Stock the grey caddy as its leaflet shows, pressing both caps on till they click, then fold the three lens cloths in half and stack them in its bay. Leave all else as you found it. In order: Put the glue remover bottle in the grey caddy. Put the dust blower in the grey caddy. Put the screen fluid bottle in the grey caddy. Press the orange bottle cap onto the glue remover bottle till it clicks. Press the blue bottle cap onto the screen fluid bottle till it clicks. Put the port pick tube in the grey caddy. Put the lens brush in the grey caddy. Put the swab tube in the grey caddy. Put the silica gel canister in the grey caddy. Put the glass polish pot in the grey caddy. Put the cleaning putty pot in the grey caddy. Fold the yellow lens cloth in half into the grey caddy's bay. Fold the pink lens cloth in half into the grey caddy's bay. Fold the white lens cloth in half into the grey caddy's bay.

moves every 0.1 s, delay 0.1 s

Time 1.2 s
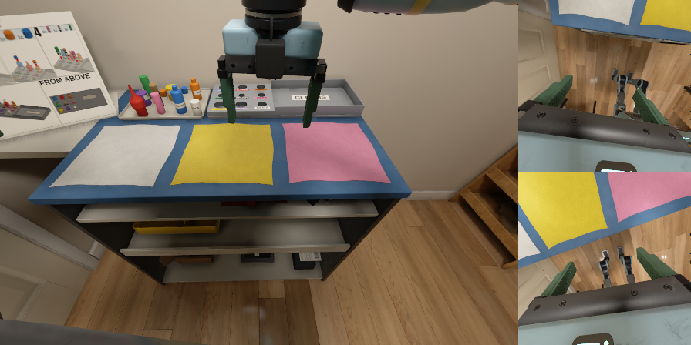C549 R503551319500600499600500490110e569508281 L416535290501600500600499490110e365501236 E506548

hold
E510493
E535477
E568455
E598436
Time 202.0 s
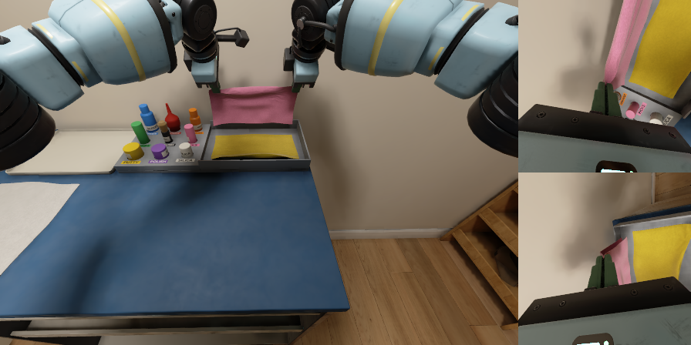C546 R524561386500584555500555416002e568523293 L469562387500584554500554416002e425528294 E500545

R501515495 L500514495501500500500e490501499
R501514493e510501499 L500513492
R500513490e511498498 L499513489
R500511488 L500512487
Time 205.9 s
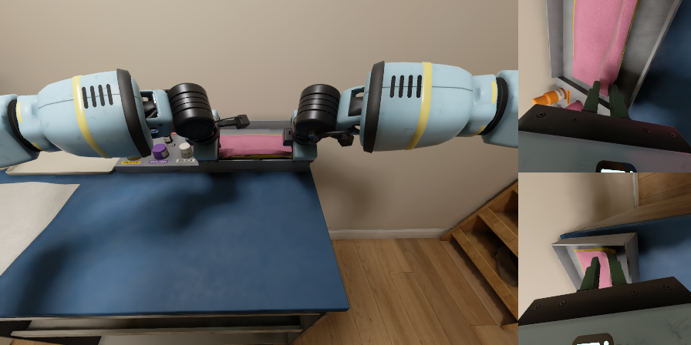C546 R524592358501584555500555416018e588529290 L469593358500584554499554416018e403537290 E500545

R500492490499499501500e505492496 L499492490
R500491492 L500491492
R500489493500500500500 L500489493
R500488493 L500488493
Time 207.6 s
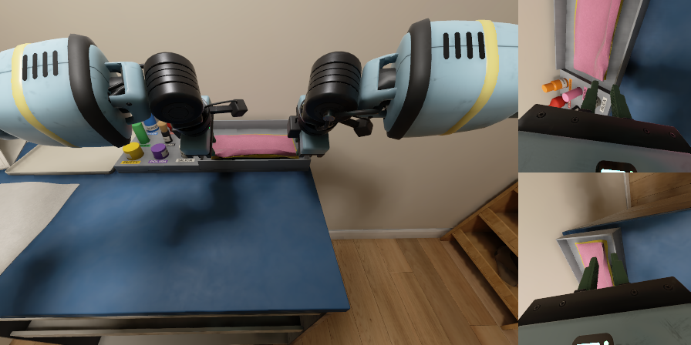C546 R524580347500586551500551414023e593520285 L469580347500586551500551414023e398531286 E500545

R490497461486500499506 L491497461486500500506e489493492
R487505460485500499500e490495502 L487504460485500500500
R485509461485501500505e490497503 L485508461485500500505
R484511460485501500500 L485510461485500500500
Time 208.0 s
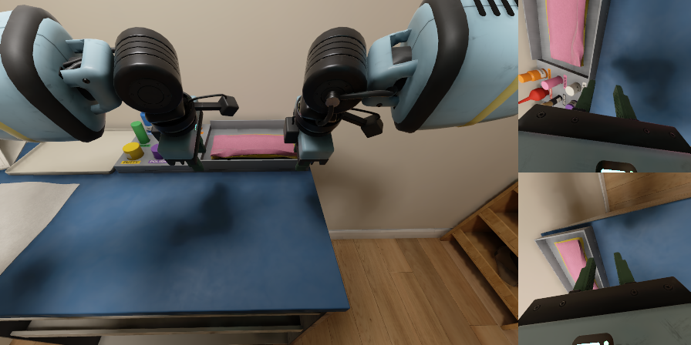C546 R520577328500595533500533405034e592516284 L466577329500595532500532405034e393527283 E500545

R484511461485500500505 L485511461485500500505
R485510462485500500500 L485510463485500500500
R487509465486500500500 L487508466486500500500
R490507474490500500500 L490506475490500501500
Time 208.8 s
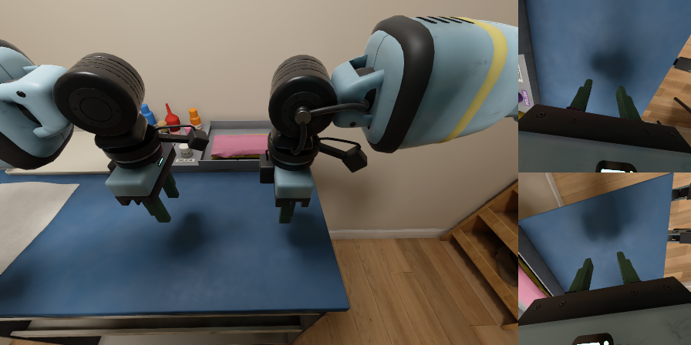C546 R510583303500600500500500400044e585519288 L456583304500600500500500400044e383532277 E500545

hold
L500500500
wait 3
B500501500
B500504500
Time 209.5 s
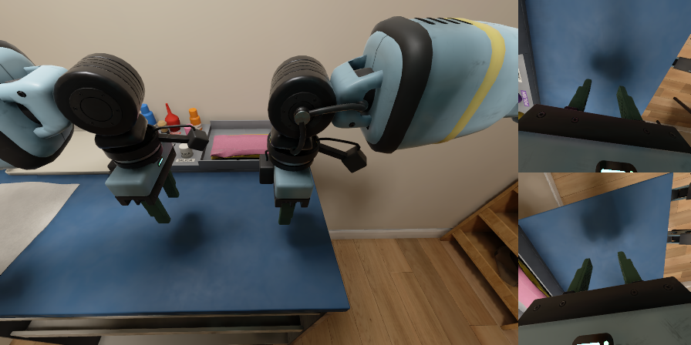C546 R510583303500600500500500400047e585519288 L456583304500600500500500400047e383532277 E500545

B500507500
B500509500
B500511500
B500514500
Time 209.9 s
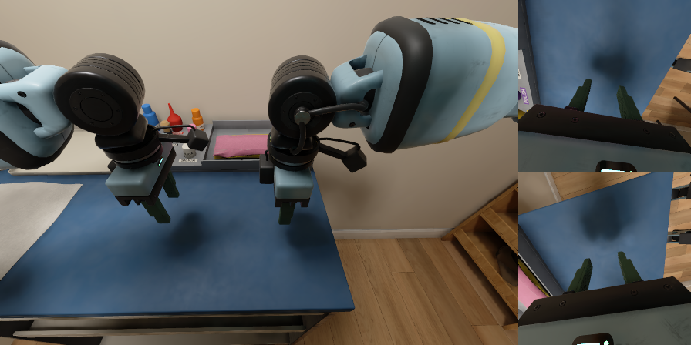C546 R510583303500600500500500400047e585519288 L456583304500600500500500400047e383532277 E500545

B500517500
B500520500
B500522500
B500523501
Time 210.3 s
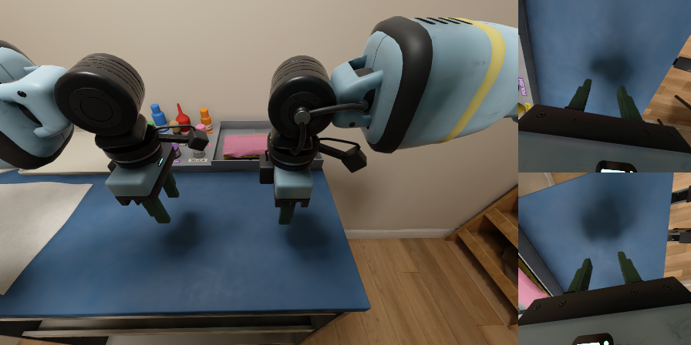C546 R510583303500600500500500400047e585519288 L456583304500600500500500400047e383532277 E500545

B500526501
B501528500
B501529500
B500531500
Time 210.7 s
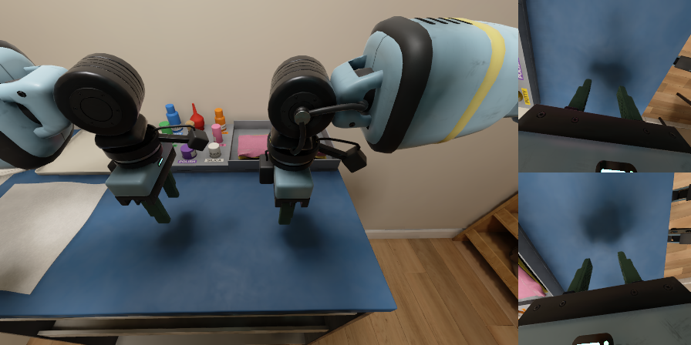C546 R510583303500600500500500400047e585519288 L456583305500600500500500400047e383532277 E500545

B500533500
B500534500
B500536501
B500537501
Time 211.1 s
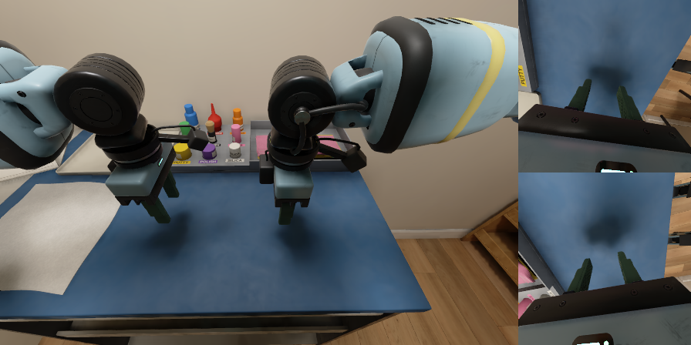C546 R510583303500600500500500400047e585519288 L456583305500600500500500400047e383532277 E500545

B500538500
B500538500
B500539500
B501539500
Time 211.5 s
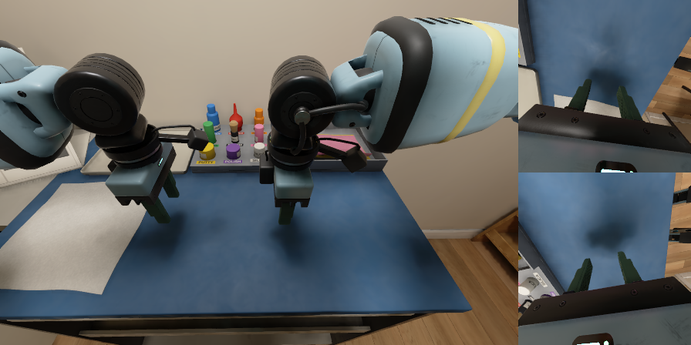C546 R510583303500600500500500400047e585519288 L456583304500600500500500400047e383532277 E500545

B501539500
B500539501
B500539501
B500539500
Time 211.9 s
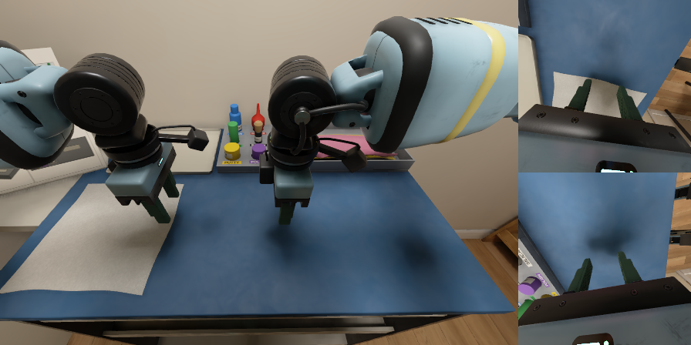C546 R510583303500600500500500400047e585519288 L456583304500600500500500400047e383532277 E500545

B500539500
B500538500
B500537500
B500535500
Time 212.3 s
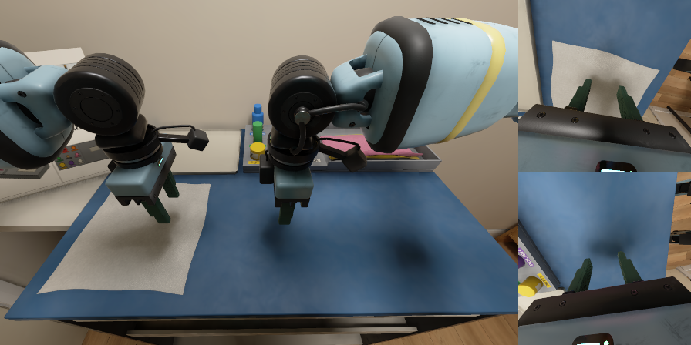C546 R510583303500600500500500400047e583519288 L456583304500600500500500400047e381532277 E500545

B501534501
B501533501
B500532500
B500530500
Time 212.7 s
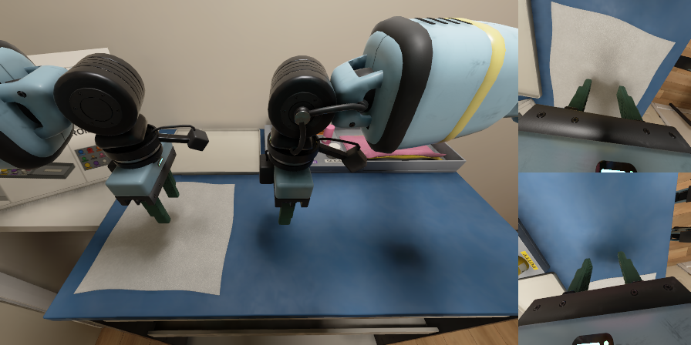C546 R510583303500600500500500400047e585519288 L456583304500600500500500400047e383532277 E500545

B500528500
B500526500
B500524500
B500522501
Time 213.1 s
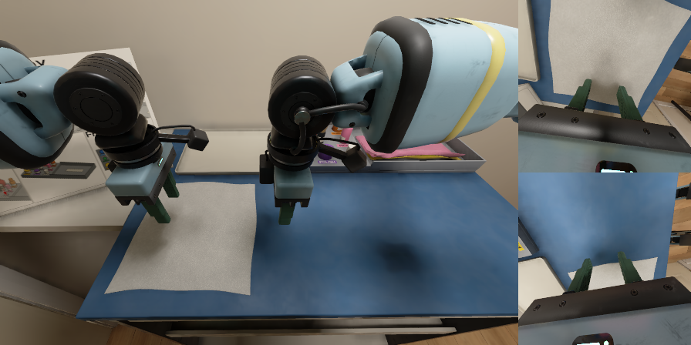C546 R510583303500600500500500400047e585519288 L456583304500600500500500400047e383532277 E500545

B500520500
B500517500
B500514500
B500512500
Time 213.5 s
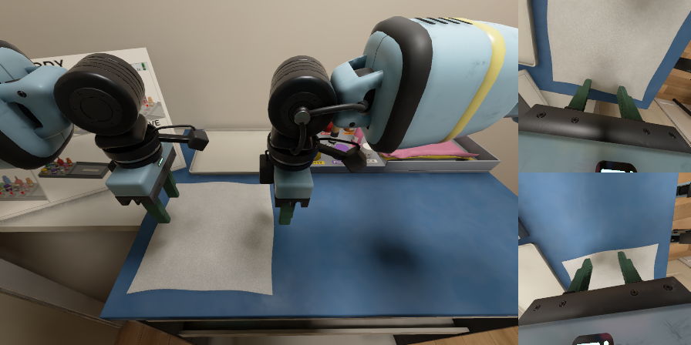C546 R510583303501600500500500400047e585519288 L456583304500600500500500400047e383532277 E500545

B500510500
B500507500
B500504500
hold
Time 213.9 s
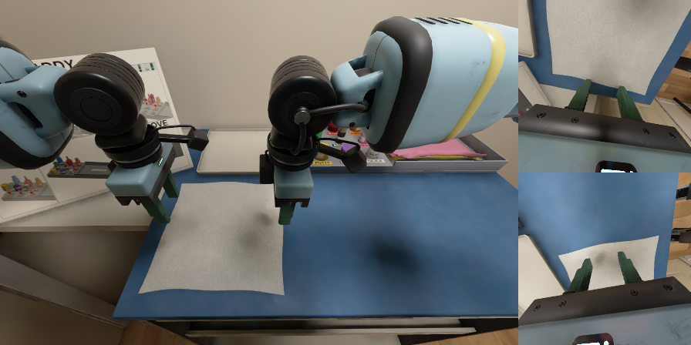C546 R510583303501600500500500400047e585519288 L456583304500600500500500400047e383532277 E500545

hold
hold
hold
hold
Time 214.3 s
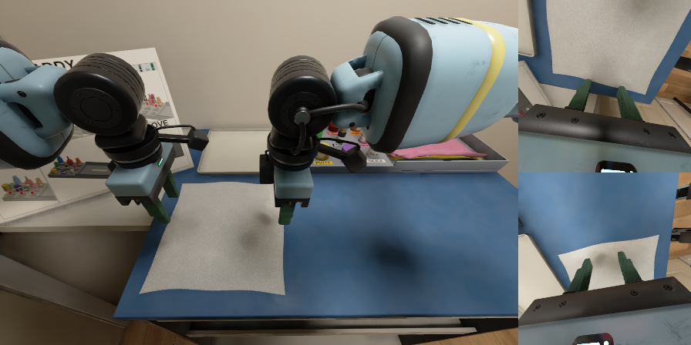C546 R510583303500600500500500400047e585519288 L456583304500600500500500400047e383532277 E500545

R500503500 L499503500
R499507500 L499507500
R498512499 L498512500
R498516499 L496516500500501500500
R499519499 L496519500
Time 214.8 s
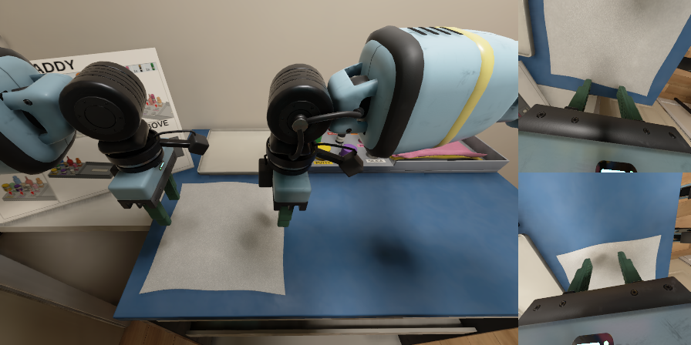C546 R510586303500600500500500400047e584521289 L455586305500600500500500400047e383533277 E500545

R499520499 L497520500
R499520499 L499520500
R500518500 L499518500
R500513500 L500513500
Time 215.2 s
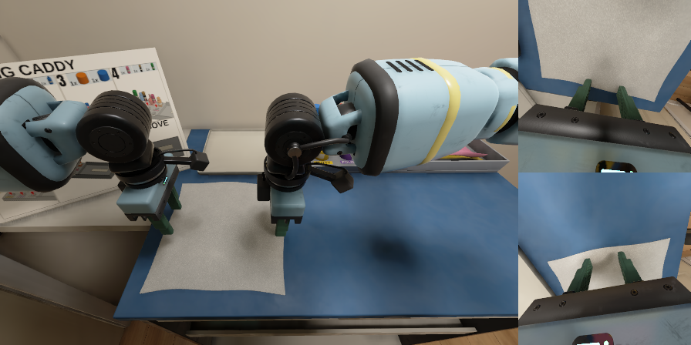C546 R509595303501600500500500400047e584525291 L454595304500600500499500400047e381538277 E500545

R500508500 L500508500
R500504500 L500504500
hold
hold
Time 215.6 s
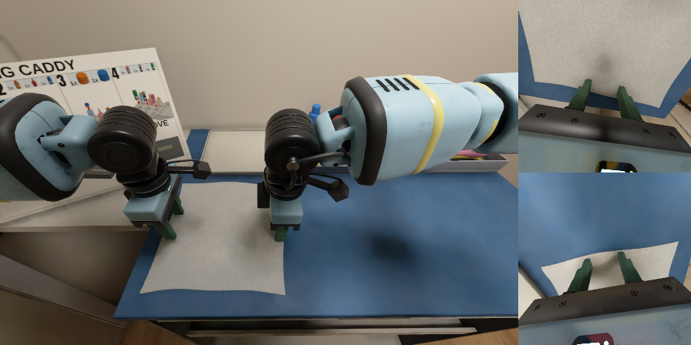C546 R509599303500600500500500400047e583528291 L454599304500600500499500400047e381540277 E500545

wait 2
R500501500
R500502500 L500502500
R500503500 L500503500
R500503500 L500503500
R500503500 L500503500
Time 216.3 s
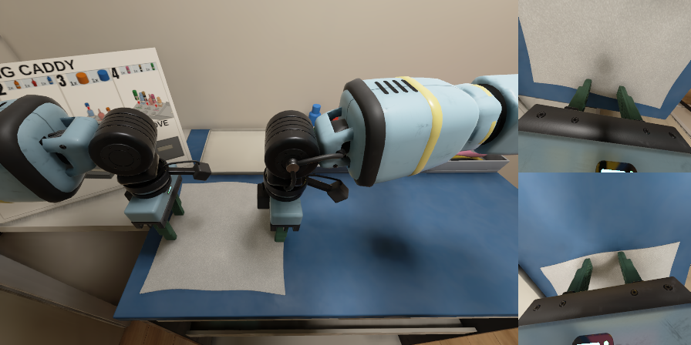C546 R509600303500600500500500400047e583528291 L454600304500600500499500400047e381541277 E500545

R500503500 L500503500
R500503500 L500503500
R500504500500500500497 L500503500
L500503500500500500497
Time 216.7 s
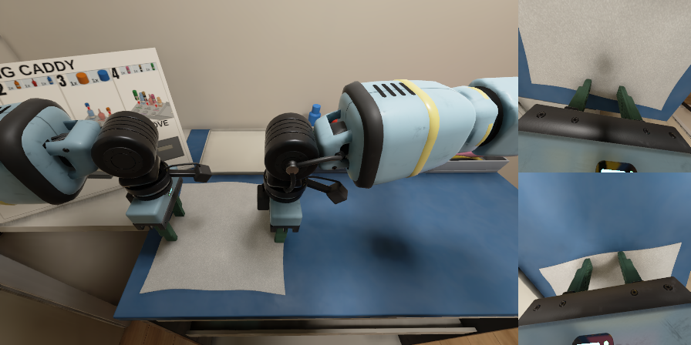C546 R509600303500600500500500400047e583529292 L454601305500600500499500400047e381541277 E500545

R500503501 L500504501
L500504501
hold
L500503501
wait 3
R500503501500500500495 L500503501500500499495
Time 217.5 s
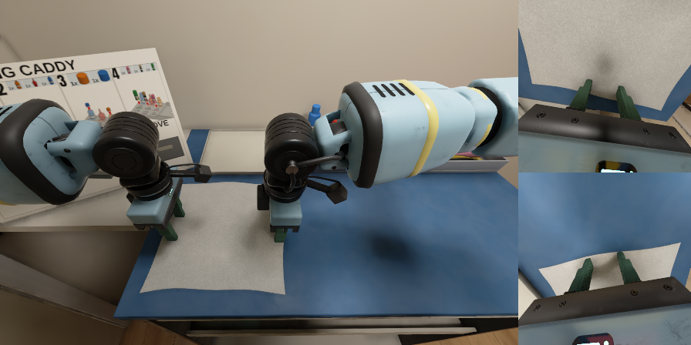C546 R509600303500600500500500400045e583529292 L454601305500600500499500400045e381541278 E500545

hold
L500503501500500500500
hold
R500503501501500500494 L500503501500500500494
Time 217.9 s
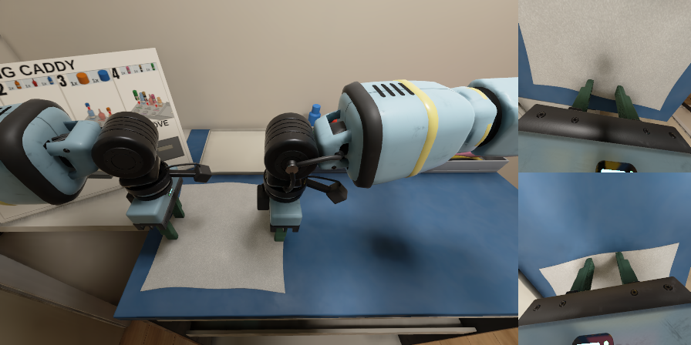C546 R509600303500600500500500400040e583529292 L454601305500600500499500400040e381541277 E500545

hold
hold
hold
R500503501500501500494 L500503500500500500494
hold
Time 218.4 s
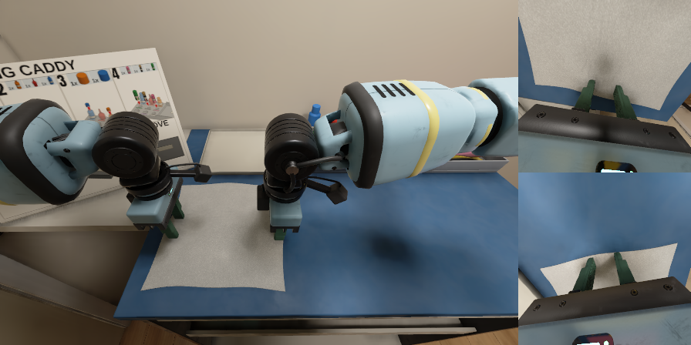C546 R509600303500600500500500400035e583529292 L454601305500600500499500400035e381541278 E500545

hold
hold
R500503502500500500495 L500503501500500500494
hold
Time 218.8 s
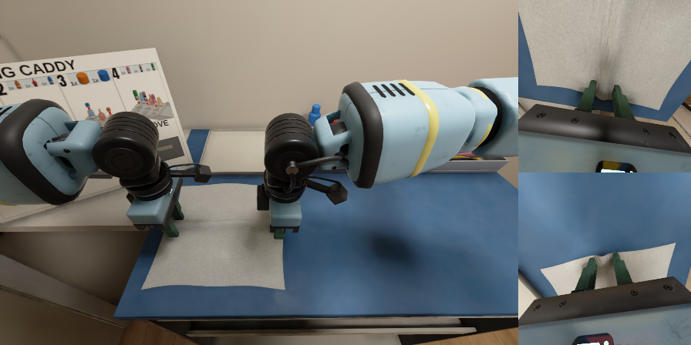C546 R509600303500600500499500400029e583529292 L454601305500600500499500400029e381541278 E500545

hold
hold
R500503501501500500494 L500504501500500499495
hold
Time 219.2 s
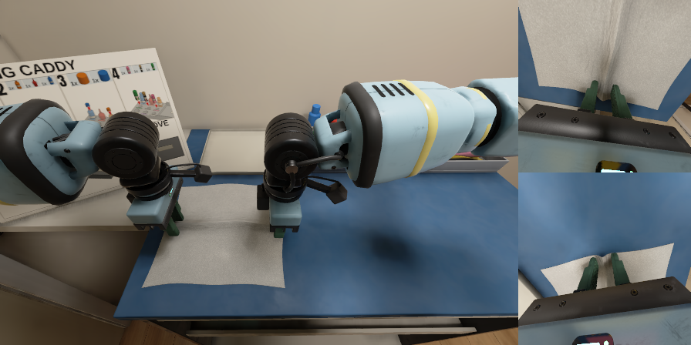C546 R509600303500600500499500400020e583529292 L454601305500600500499500400020e381541278 E500545

L500503501
hold
R501503501500500500494 L500503501500500500494
hold
hold
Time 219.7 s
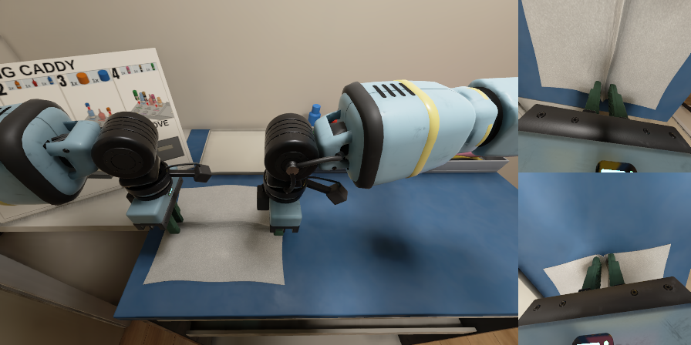C546 R509600303500600500499500400014e583529292 L454601305500600500499500400015e381542277 E500545

hold
R500503501500500500496 L500503500500500500495
hold
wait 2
R501504501500500500496 L500504501499500500497
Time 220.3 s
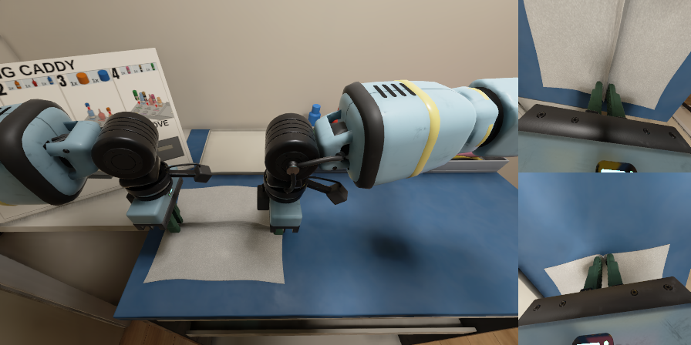C546 R509600303500600500499500400011e583529292 L454601305500600500500500400010e381541277 E500545

hold
R501503501500500500503 L500503500500500500503
hold
R501503501500500499495 L500503500500500500495
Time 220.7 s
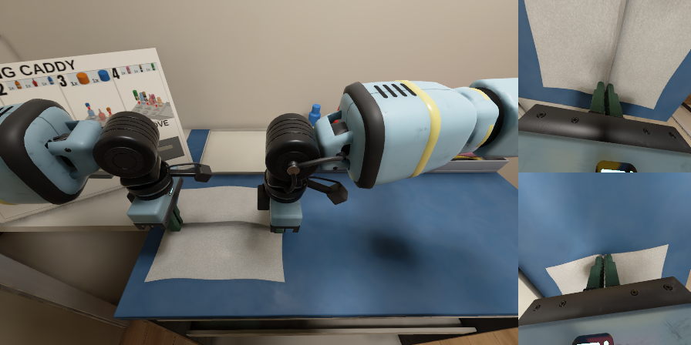C546 R509600303500600500499500400005e584529292 L454601305500600500500500400005e381541278 E500545

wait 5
L500504500
R501504500
L500503500
hold
hold
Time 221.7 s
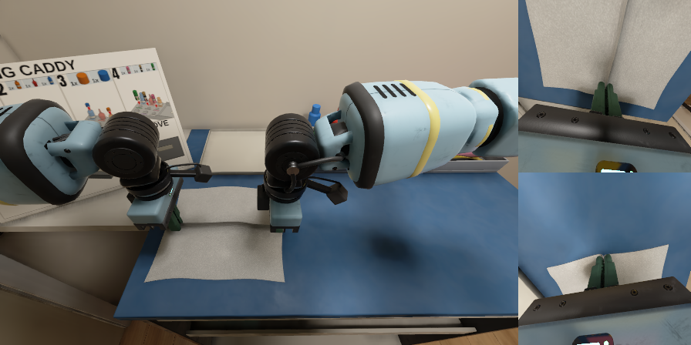C546 R509600303500600501499501400002e583529292 L454601305500600500500500400002e381541278 E500545

R501500500 L500499500
R501495500 L500495500
R500486500 L499486500
R500478500 L499478500
R500475500 L500475500
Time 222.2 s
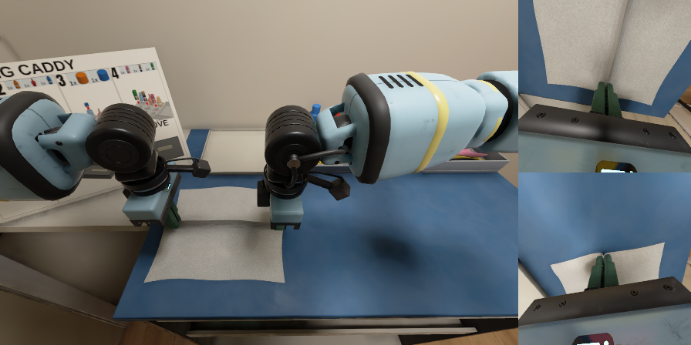C546 R509596303500600500499500400002e584527291 L454597304500600500500500400002e381540277 E500545

R500475500 L500475500
R500474501 L500474500
R500475501 L500475500
R500474500 L500475500e501485498
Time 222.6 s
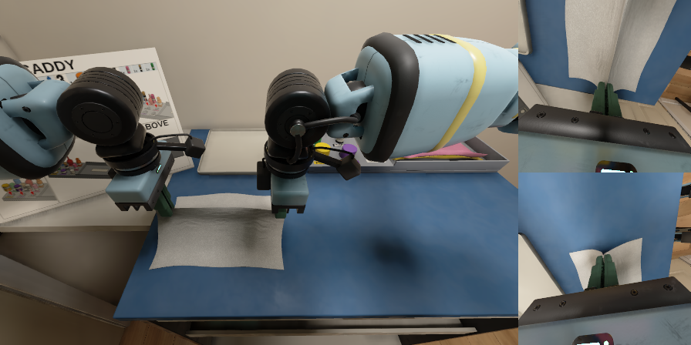C546 R509585303500600500499500400002e584522289 L454585305500600500500500400002e381536277 E500545

R501474500e501484494 L500475500
R501474500 L500474500
R501475500 L501475500
R504476500 L504476500
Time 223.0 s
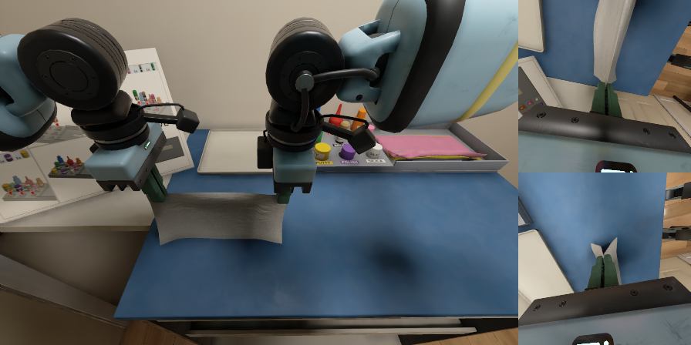C546 R509574303500600500499500400002e584516287 L454574305500600500500500400002e382530276 E500545

R508477500 L507477500
R513479500 L513478500
R517481500 L516481500
R520484500 L519483501
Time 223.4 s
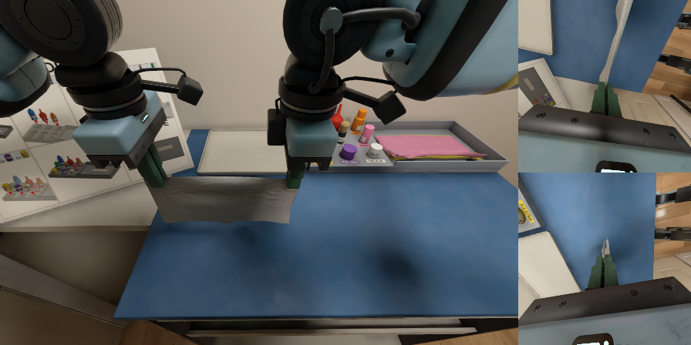C546 R513563303500600500499500400002e587512285 L459564305500600500500500400002e386525278 E500545

R521485500 L520485500
R521486500 L520486500e518488507
R519487500 L519487500e517489506
R514491500 L514491500e513492504
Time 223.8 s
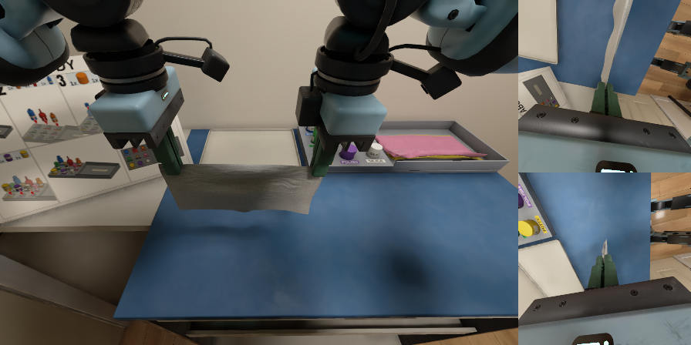C546 R522557303500600500500500400002e595511281 L467557305500600500500500400002e394520281 E500545

R509494501 L508495500e507495502
L503498500
R501499500
hold
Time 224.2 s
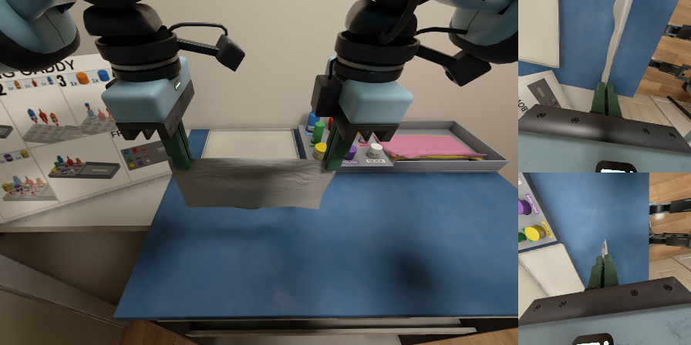C546 R525555303500600500500500400002e598510279 L471555304500600500500500400002e398517282 E500545

hold
hold
hold
hold
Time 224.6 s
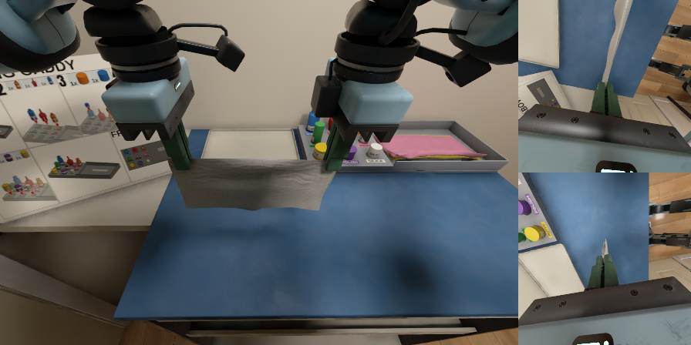C546 R526555303500600500500500400002e598511279 L471555304500600500500500400002e398517282 E500545

hold
hold
hold
B500499500
B500497500
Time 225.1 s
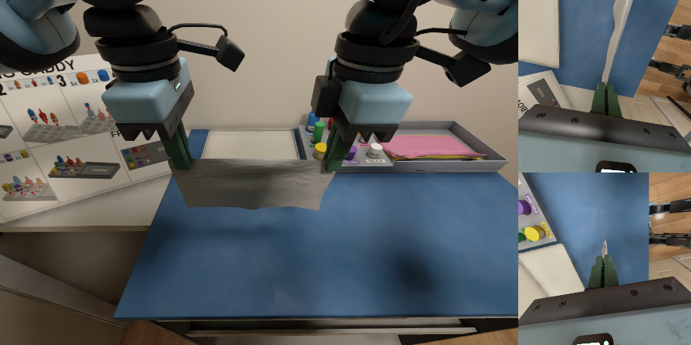C546 R526555303500600500500500400002e598511279 L471555304500600500500500400002e398517282 E500545

B500495500
B500492500
B500489500
B500486500
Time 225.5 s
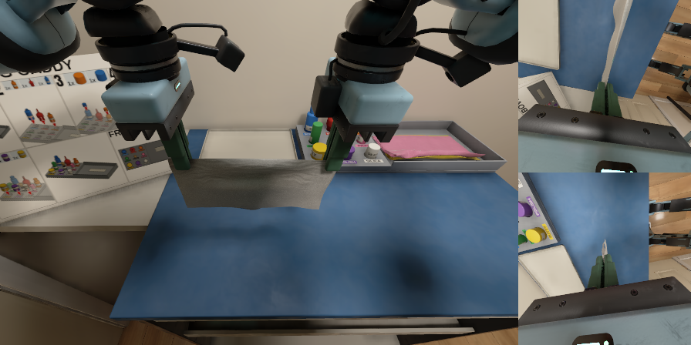C546 R526555303500600500499500400002e599511279 L471555304500600500500500400002e398517282 E500545

B500484500
B500481500
B500479500
B500477500
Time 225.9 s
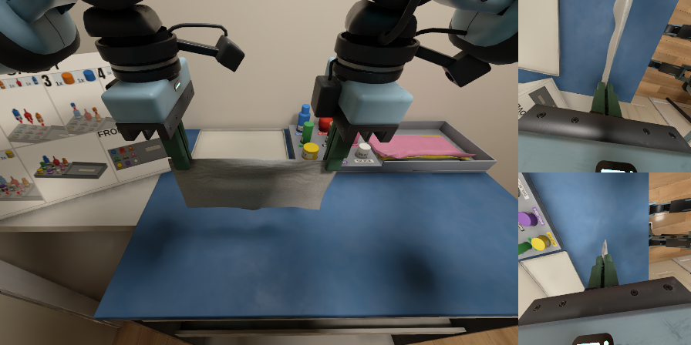C546 R526555303500600500500500400002e598511279 L471555304500600500500500400002e398517282 E500545

B500475500
B500472500
B500470500
B500469500
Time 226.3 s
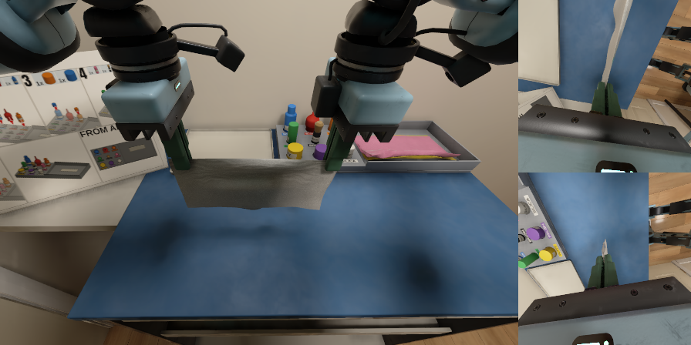C546 R526555303500600500500500400002e598511279 L471555304500600500500500400002e398517282 E500545

B500468500
B500466500
B500465500
B500463500
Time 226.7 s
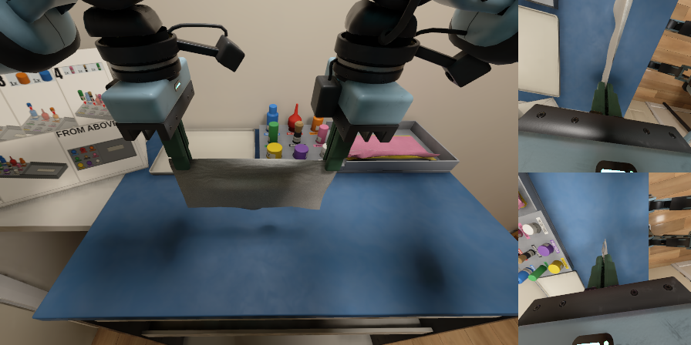C546 R526555303500600500500500400002e598511279 L471555304500600500500500400002e398517282 E500545

B500463500
B500462500
B501461500
B501461500
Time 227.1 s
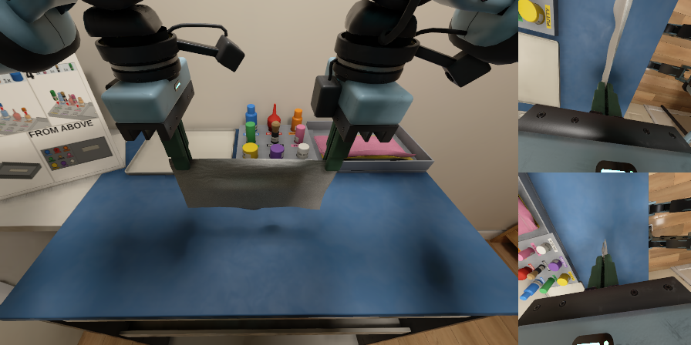C546 R526555303500600500500500400002e598511279 L471555304500600500500500400002e398517282 E500545

B500461500
B500461500
L499499500 B500460500
B500461500
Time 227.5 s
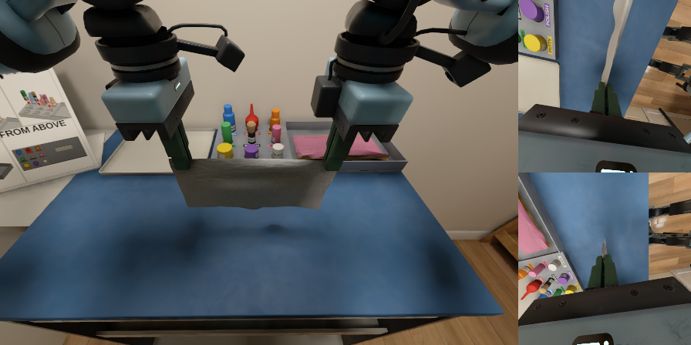C546 R526555303500600500500500400002e598511279 L471555304500600500500500400002e398517282 E500545

B500462500
B500462500
B500463500
B500465500
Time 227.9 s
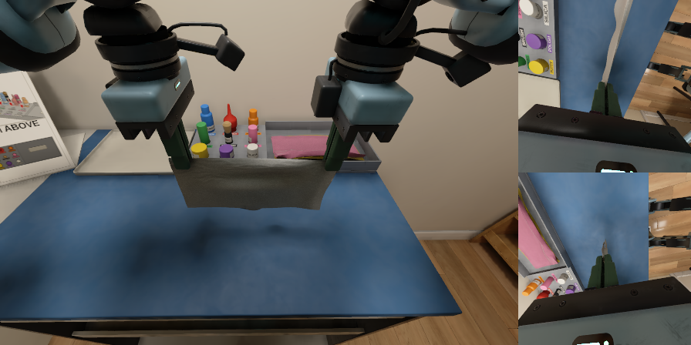C546 R526555303500600500500500400002e598511279 L471555305500600500500500400002e398517282 E500545

B500466500
B500467500
B500469500
B500471500
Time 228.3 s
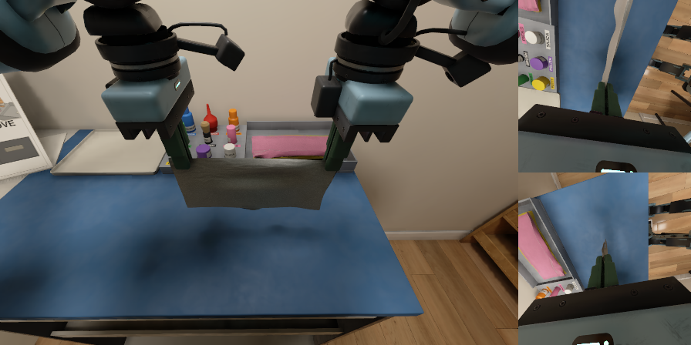C546 R526555303500600500500500400002e600511279 L471555305500600500500500400002e400517282 E500545

B500473500
B500475500
B500477500
B500479500
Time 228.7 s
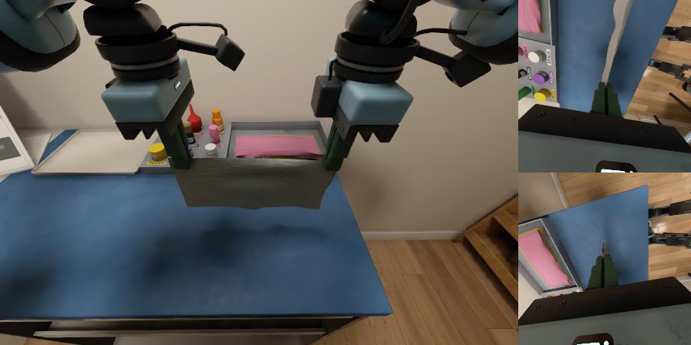C546 R525555303500600500500500400002e598511279 L471555305500600500500500400002e398517282 E500545

B500481500
B500483500
B500486500
B500489500
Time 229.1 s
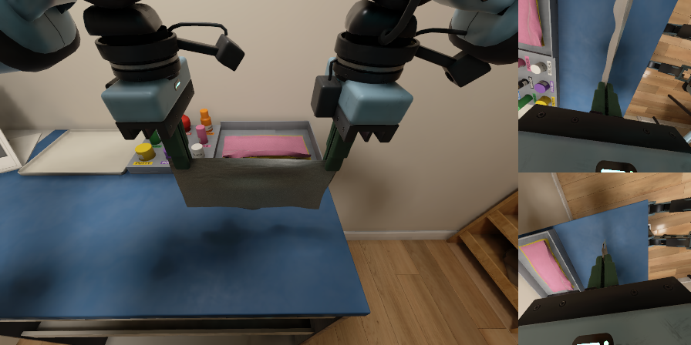C546 R525555303500600500500500400002e598511279 L471555305500600500500500400002e398517282 E500545

B500492500
B500495500
B500497500
hold
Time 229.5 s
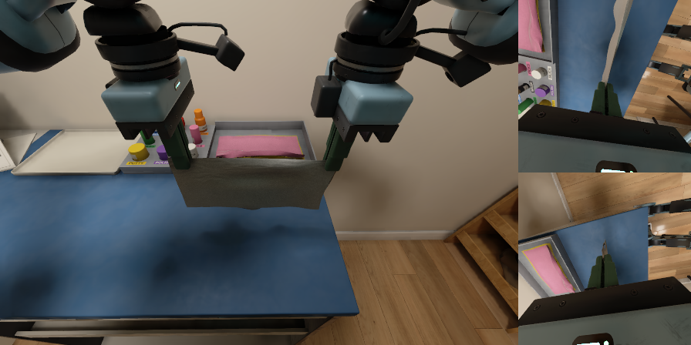C546 R525555303500600500500500400002e598511279 L471555305500600500500500400002e398517282 E500545

hold
hold
R500500503 L500500502
R500500506501500500500 L500500506501500500500
